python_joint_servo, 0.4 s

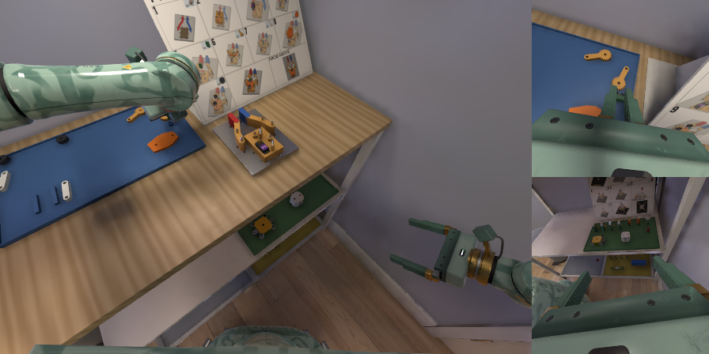R joints -28 57 8 107 134 -40 98, 381 -344 697, 55 65 -52, 77 -64 2, 110. L joints 103 36 -100 98 79 -112 -36, 646 261 879, 55 47 -69, 65 -76 0, 14. Torso joints 214. Base. Camera 194 2 1235, 57 1 -82, 2 -100 0
right.servo_j([-0.494, 0.998, 0.136, 1.867, 2.335, -0.691, 1.714])
right.gripper.move(0.110)
left.servo_j([1.791, 0.622, -1.753, 1.711, 1.383, -1.960, -0.630])
left.gripper.move(0.014)
torso.move(0.214)
base.move(0.000, 0.000, 0.000)

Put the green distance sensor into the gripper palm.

left.servo_j([1.885, 0.428, -1.774, 1.717, 1.613, -2.141, -0.415])
left.gripper.move(0.000)
